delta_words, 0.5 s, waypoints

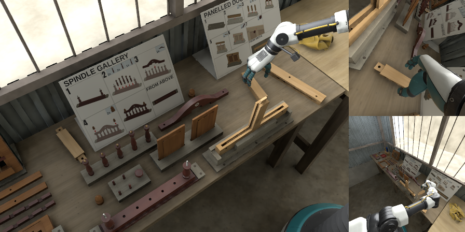R 343 979 879, 11 99 5, -91 12 -39, 68, tips 15 5 124, 24 88 125, 7 88 125, -10 40 66, -21 39 60. Base. Camera 1051, 0 82 58, 100 0 0

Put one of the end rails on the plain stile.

R right 1 down 40 away 2 tipaway 0 close 13t500508500i500493500m500493500r500500500l500501500 B500500501
